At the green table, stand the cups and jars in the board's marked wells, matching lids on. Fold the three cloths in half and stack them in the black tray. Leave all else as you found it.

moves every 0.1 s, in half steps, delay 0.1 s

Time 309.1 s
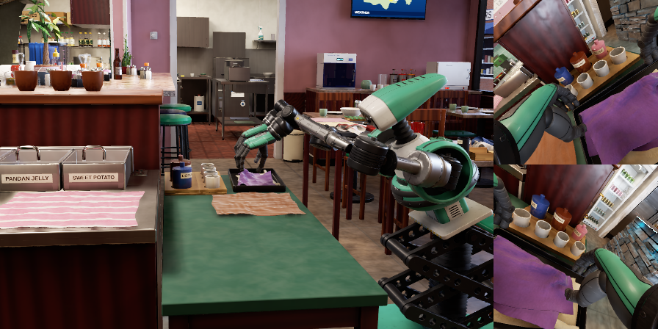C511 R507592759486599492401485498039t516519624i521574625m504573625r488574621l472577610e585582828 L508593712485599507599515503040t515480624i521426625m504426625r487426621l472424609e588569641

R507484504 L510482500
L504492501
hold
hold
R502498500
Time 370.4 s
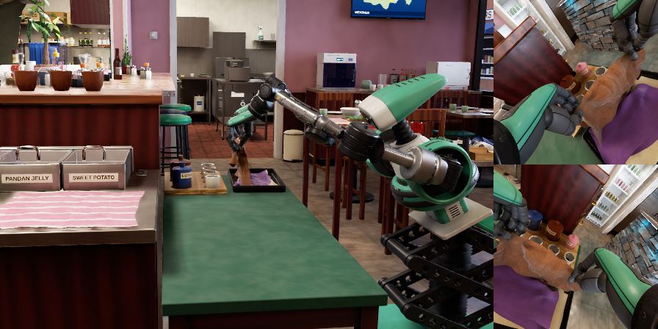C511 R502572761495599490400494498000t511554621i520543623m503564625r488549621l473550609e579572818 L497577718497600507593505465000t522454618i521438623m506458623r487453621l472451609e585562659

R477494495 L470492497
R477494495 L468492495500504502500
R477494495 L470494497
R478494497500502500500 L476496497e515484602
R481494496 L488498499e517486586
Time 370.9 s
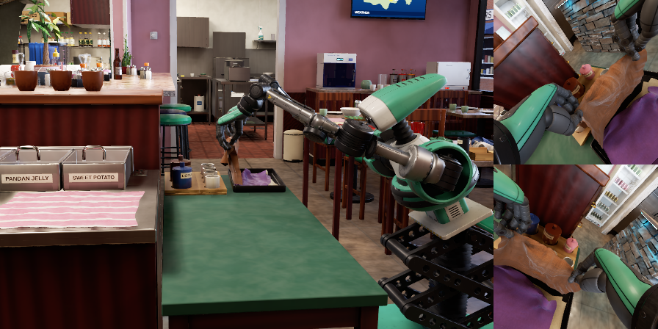C511 R495571760495599490400495499000t511554621i520543623m503564625r488549621l473550609e576571813 L489576716497600508593505462000t522454618i521438623m506458623r487453621l472451609e585561674

R486496497 Le512494544
L501500496500500500500
hold
hold
hold
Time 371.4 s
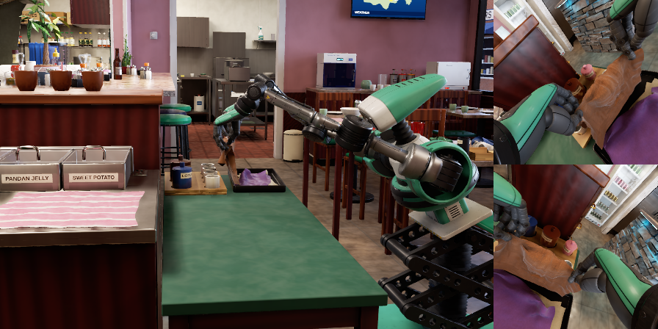C511 R492571759495599490400495499000t511554621i520543623m503564625r488549621l473550609e575570810 L487576716498600508592505462000t522454618i521438623m506458623r487453621l472451609e587559684

hold
hold
hold
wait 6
R506500501 L501500502e490508457
R510502502 L508506502e482514418
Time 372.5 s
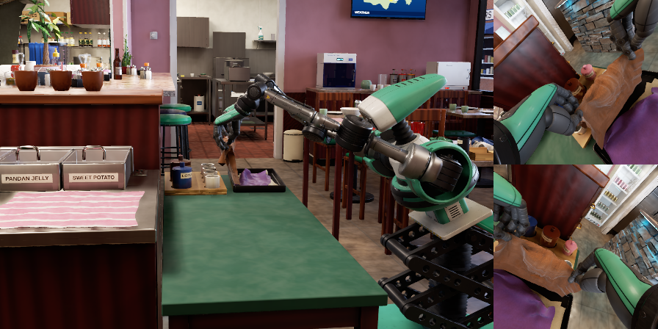C511 R492571759495599490400495499000t511554621i520543623m503564625r488549621l473550609e575570810 L487576716498600508592505462000t522454618i521438623m506458623r487453621l472451609e587559684

R514502503498500500500 L513512499500502500500
R514504501 L516514500
R518502504 L518508504
R521502505 L522504503
R521502505500498500500 L524502503500498500500
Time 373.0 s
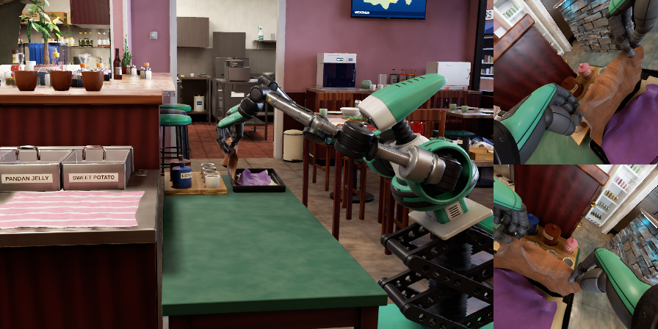C511 R496572760495599489400495500000t511554621i520543623m503564625r488549621l473550609e576571813 L491579717498600508592505461000t522454618i521438623m506458623r487453621l472451609e584562668

R521504505 L524502503
R521504505500498500500 L522504503
R521502505500498500500 L522506501500498500500
R522502503 L522506501
R522502503e509498514 L522504503500498500500
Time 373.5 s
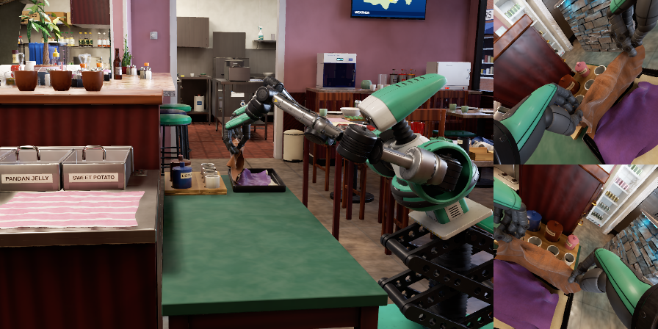C511 R501573761495599489400494498000t511554621i520543623m503564625r488549621l473550609e579573818 L496580718497600507593505463000t522454618i521438623m506458623r487453621l472451609e584564659

R522502503500498500500e509498514 L520504503500496498500
R519502504e509502514 L520504503
R520504503e509504514 L520506503500496500500
R520504503500498498500 L520504503500496500500
R522502503 L520504503500496500500
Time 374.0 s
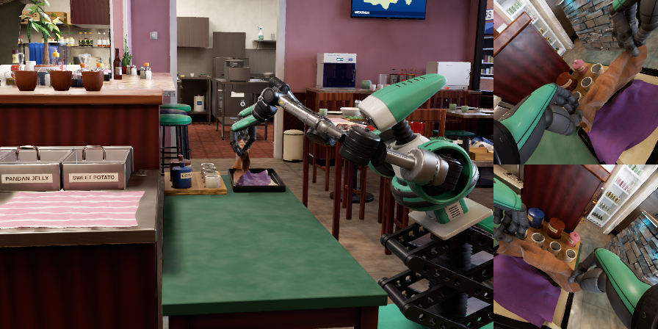C511 R506574762495599489400494497000t511554621i520543623m503564625r488549621l473550609e581574822 L501582718497600507594505466000t522454618i521438623m506458623r487453621l472451609e585564654

R521502505 L522502503500496500500
R519504504 L522504503
R520504503 L520504503500498500500
R520504501 L520506503500498500500
R520504503 L520506503500496500500
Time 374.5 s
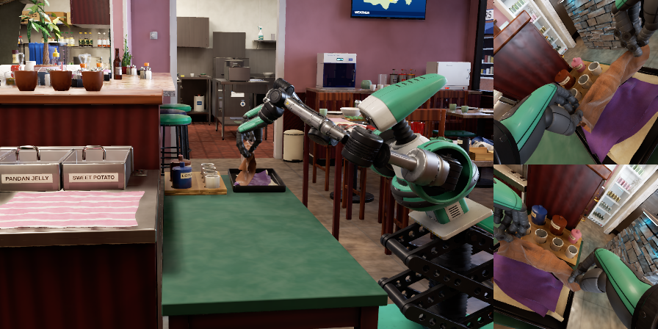C511 R511575763495599489400495496000t511554621i520543623m503564625r488549621l473550609e583575825 L506583719497600507595505469000t522454618i521438623m506458623r487453621l472451609e586565649

R518506502 L522506503500496500500
R518504502 L520506503
R512502501 L514502501500498500500
L506500499
hold
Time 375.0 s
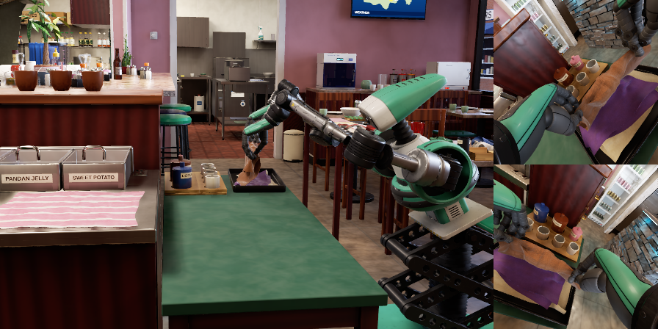C511 R515576763495599489400495496000t511554621i520543623m503564625r488549621l473550609e585576827 L511584719496600507596506471000t522454618i521438623m506458623r487453621l472451609e587565646

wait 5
L502498500
hold
hold
L500498500
hold
R500500500
R494502501 L494500499
R486502499500500502500 L488500499
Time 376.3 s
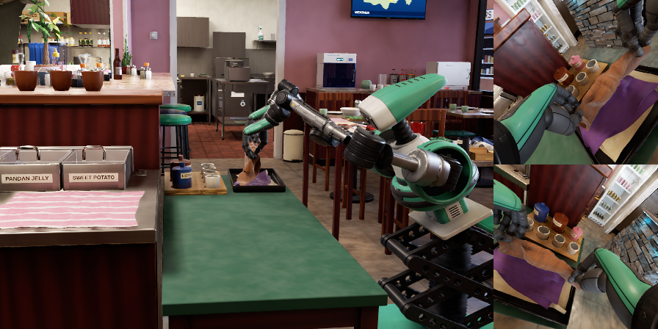C511 R515576763496599489400495496000t511554621i520543623m503564625r488549621l473550609e585576827 L511584719497600507596505471000t522454618i521438623m506458623r487453621l472451609e587565646

R482504496 L484502498
R482504496 L484502498500502500500
R482504498 L482502496
R482504498 L484502496
R482506496 L484502498
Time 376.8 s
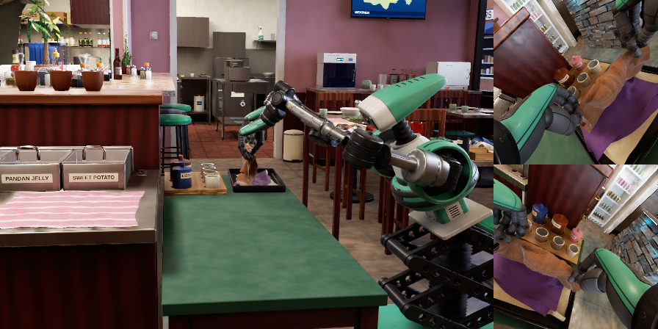C511 R511577762495599489400495496000t511554621i520543623m503564625r488549621l473550609e584576826 L507585719497600507595505470000t522454618i521438623m506458623r487453621l472451609e586566648

R482506496 L484502498500502500500
R482504498 L484504498
R484506498 L486504497
R486506499 L488506499500502502500
R486508499 L486504497
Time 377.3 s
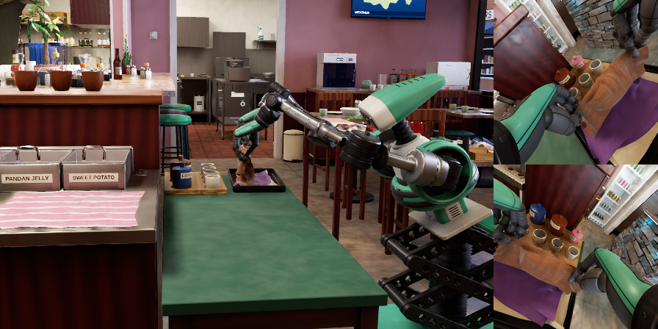C511 R506579762495599489400495496000t511554621i520543623m503564625r488549621l473550609e582577823 L503586718497600507595505469000t522454618i521438623m506458623r487453621l472451609e585567651

R486506499 L486506499500502500500
R488508497 L488506497
R492508498 L492508498
R496512499 L496510499
R500514502 L500512500
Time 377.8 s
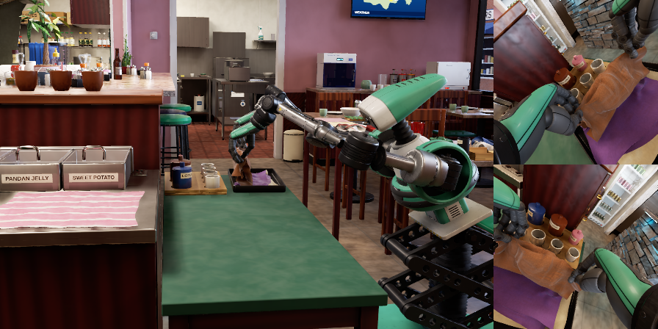C511 R503581761495599489400495496000t511554621i520543623m503564625r488549621l473550609e581578822 L500588718497600507595505468000t522454618i521438623m506458623r487453621l472451609e584568653

R500514502 L500512500
R500514502 L500512500
R500512500e501498502 L500510500
R500508500 L502506500
hold
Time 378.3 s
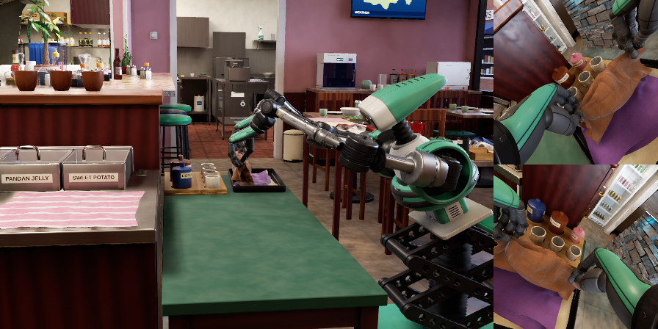C511 R502585761495599489400495496000t511554621i520543623m503564625r488549621l473550609e581579823 L499591718497600507595505468000t522454618i521438623m506458623r487453621l472451609e584570652

hold
hold
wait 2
R502502500 L500504500
R502506500 L502510500
R502510500 L502516500
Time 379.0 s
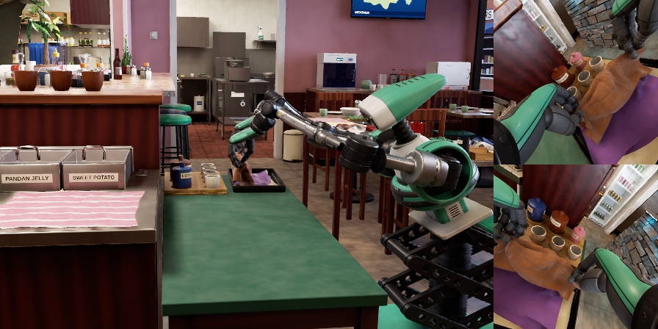C511 R502586761495599489400494496000t511554621i520543623m503564625r488549621l473550609e582579823 L499592718497600507595505468000t522454618i521438623m506458623r487453621l472451609e584570652

R504510501 L502514499
R504510501 L502514499
R504510501 L504512501
R506510499 L506510501
R510510500 L510508502500498500500
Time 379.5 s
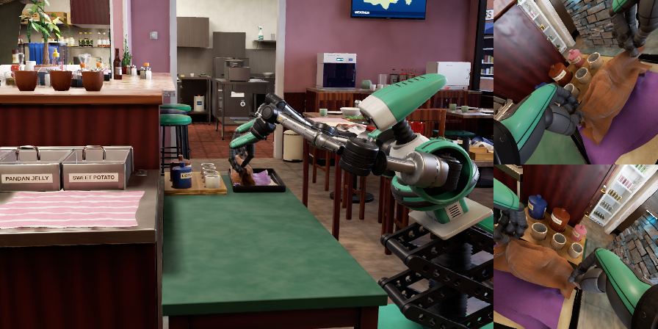C511 R503589761495599489400494496000t511554621i520543623m503564625r488549621l473550609e582580825 L500596718497600507595505468000t522454618i521438623m506458623r487453621l472451609e584572650

R514508501 L512508501
R514508503 L512508501500498500500
R514510503 L512508501500498500500
R514510503 L512508503500498500500
R514510501 L514506503500498500500
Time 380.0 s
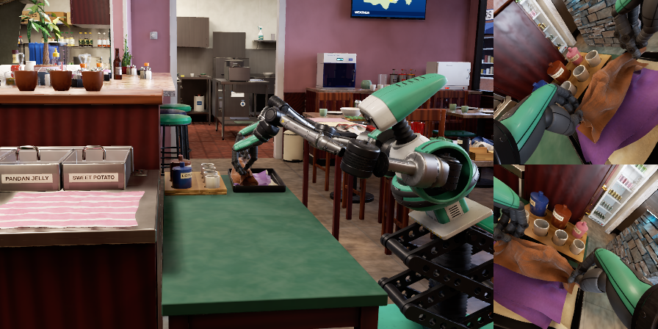C511 R506591762495599489400494496000t511554621i520543623m503564625r488549621l473550609e584582827 L503598718497600507595506470000t522454618i521438623m506458623r487453621l472451609e585573648

R514508501 L514506501500498500500e504494491
R514510503 L514506501500496500500
R514510501 L516504502500496500500
R514512501 L518506502500494500500
R514512501 L516506502500494500500
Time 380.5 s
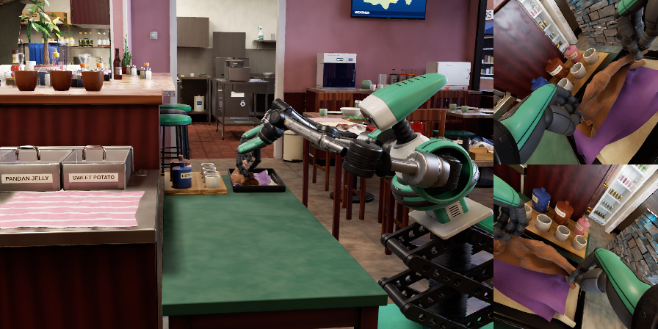C511 R509594762495599489400494496000t511554621i520543623m503564625r488549621l473550609e586583829 L506600719496600507596506472000t522454618i521438623m506458623r487453621l472451609e585572645

R514512503 L516506502
R514510501 L516504504500496500500m499505497
L512502503
R504502499
R502500500 Lt498487494i499508497
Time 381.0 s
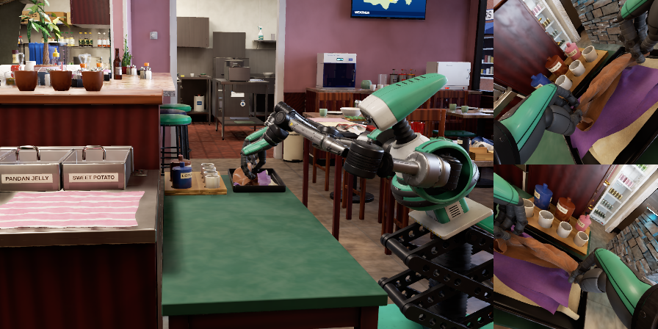C511 R512597763495599489400494496000t511554621i520543623m503564625r488549621l473550609e588584832 L510601719496600507597506476000t521452618i521438623m505460622r487453621l472451609e586572643

hold
hold
hold
hold
hold
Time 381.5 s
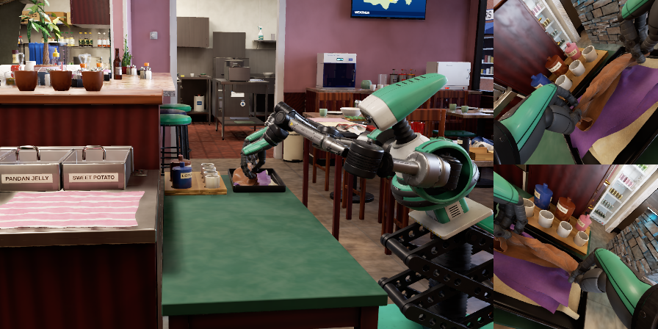C511 R512597763495599489400494496000t511554621i520543623m503564625r488549621l473550609e588584832 L510601719496600507597506476000t520451618i520437624m505460621r487453621l472451609e586572643

R506496501 L508498500500498500500
R512492501 L516494502
R516490502 L522492503500496500500
R516490502 L522492503
R516492504 L522492503500496500500
R516492504 L522492503
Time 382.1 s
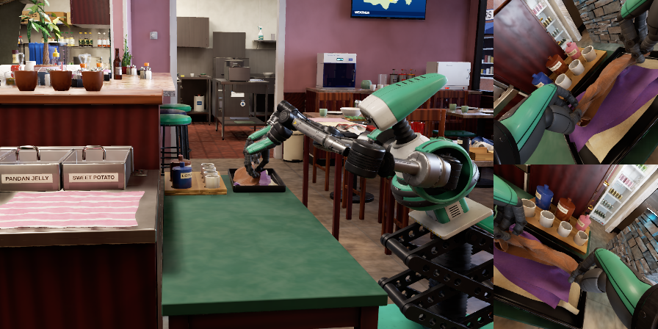C511 R515595763495599489400494496000t511554621i520543623m503564625r488549621l473550609e589584833 L513600720496600507597506478000t520451618i520437624m505460621r487453621l472451609e587572642

R516494504 L522494503500496500500
R518496502 L520498503
R518498502500498498500 L520500501
R518498502 L520500501500498498500
R516498502 L522500503500496498500e506490493
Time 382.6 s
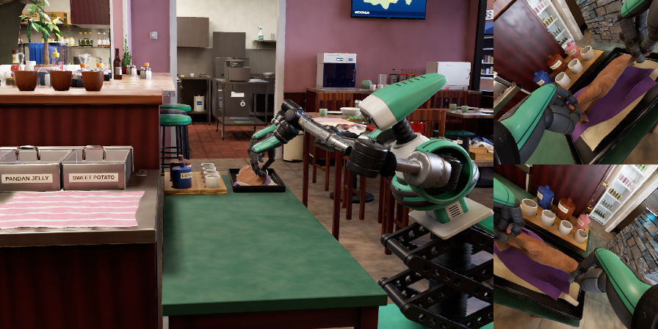C511 R519594764495599489400495496000t511554621i520543623m503564625r488549621l473550609e591584834 L518599720495600507598506480000t520451618i520437624m505460621r487453621l472451609e588571640

R516500502 L522500503500496500500
R518500502500498500500 L522500503
R518498502 L522498503500498500500
R518498502e512492509 L520498503500496500500
R516498502 L520498503
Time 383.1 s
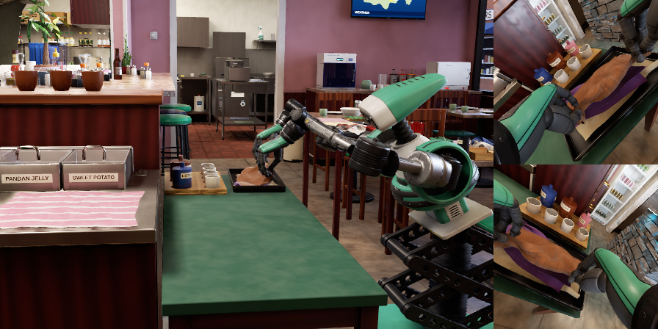C511 R523594764495599489400495495000t511554621i520543623m503564625r488549621l473550609e593584836 L524599721496600507598506483000t520451618i520437624m505460621r487453621l472451609e589570638

R510498502 L512500501
L506500499
R502500500
hold
hold
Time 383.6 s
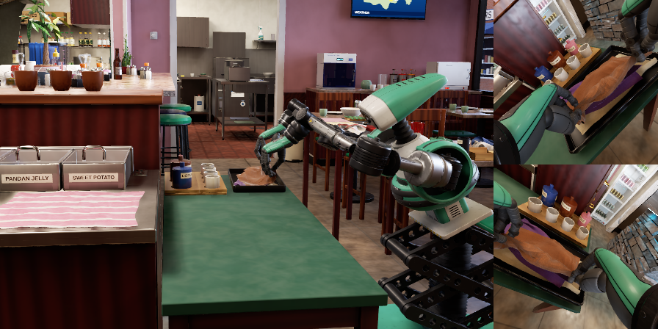C511 R525594765496599489400495494000t511554621i520543623m503564625r488549621l473550609e595583838 L526599721495600507599506485000t520451618i520437624m505460621r487453621l472451609e589569638

hold
hold
R498502500 L496502499500498500500
R496504499 L492502500500496500500
R494508499 L488504499500496500500
R494508499 L488504497500496500500
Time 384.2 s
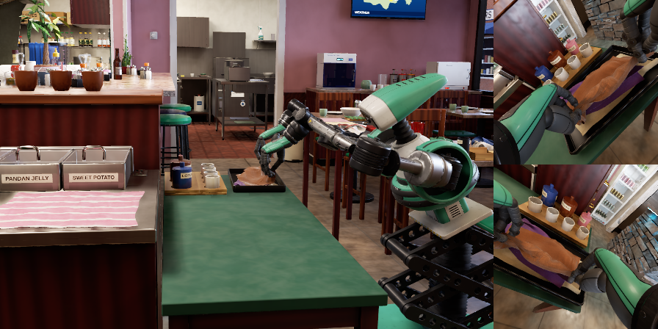C511 R525595765496599489400495494000t511554621i520543623m503564625r488549621l473550609e595583837 L525599721495600507599506486000t520451618i520437624m505460621r487453621l472451609e589569638

R494506499 L488504497500496500500
R494506499 L488504497500496500500
R494506501 L488504497
R494508501 L488504497500496500500
R494508499 L488504497
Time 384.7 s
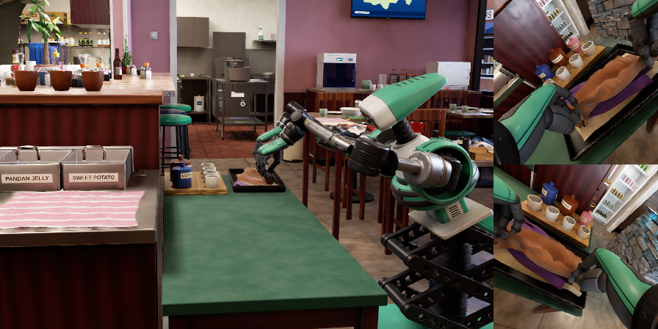C511 R523597764496599489400495494000t511554621i520543623m503564625r488549621l473550609e594584837 L522601720496600507599505489000t520451618i520437624m505460621r487453621l472451609e588570639

R495510497 L488506499500494500500
R494510499 L486508499
R494508499 L486508499500494502500
R492508498 L486508497
R495508497 L488506497500496500500
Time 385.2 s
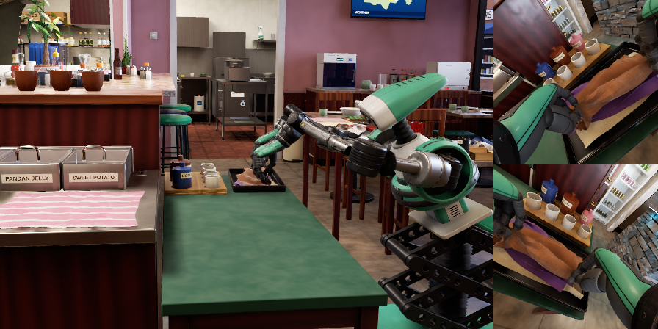C511 R521599764496599489400495495000t511554621i520543623m503564625r488549621l473550609e594585837 L519603720495600506600505493000t520451618i520437624m505460621r487453621l472451609e587571641

R496506499 L492504498
L498500500500498500500
hold
hold
hold
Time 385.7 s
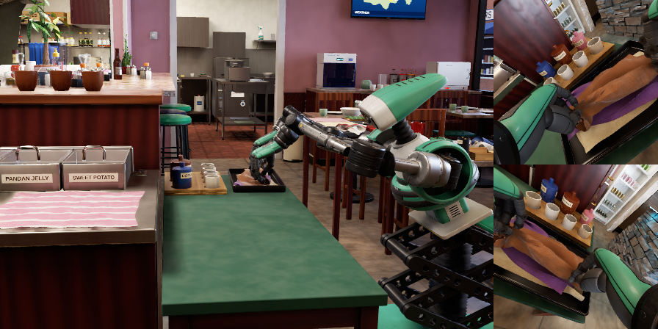C511 R520601764496599489400495494000t511554621i520543623m503564625r488549621l473550609e594585837 L517604720495600506600505495000t520451618i520437624m505460621r487453621l472451609e587571642

R504496499 L506498501
R508494500 L512496501
R510494502 L516496502
R510494502 L518496502
R510494502 L518496502
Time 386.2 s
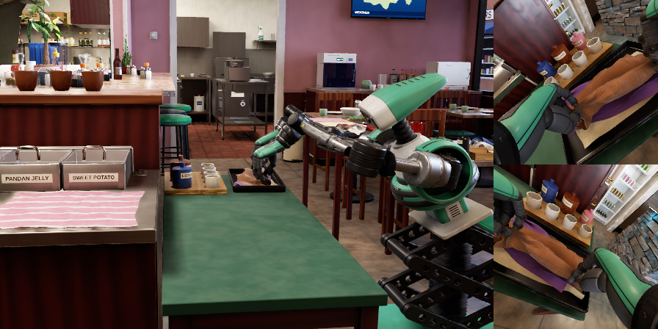C511 R522600764496599489400495494000t511554621i520543623m503564625r488549621l473550609e594585837 L519603720495600506600506495000t520451618i520437624m505460621r487453621l472451609e587571641

R510494502 L516496502
R510494502 L516496502
R510494502 L516496502e506490493
R510494502 L516498502
R510496500 L516500502
